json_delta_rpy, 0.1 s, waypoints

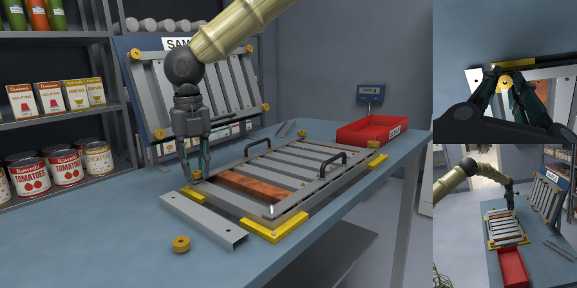R 920 16 61, 1 0 -100, -71 -71 -1, 25. Base. Camera 577 498 295, 48 -83 -29, -87 -48 -8

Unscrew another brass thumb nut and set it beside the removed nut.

{"arm": {"position": {"x": -0.8, "y": 0.0, "z": -0.8}, "rotation": {"roll": 0.2, "pitch": 0.5, "yaw": 42.1}, "grip": 0.18}}
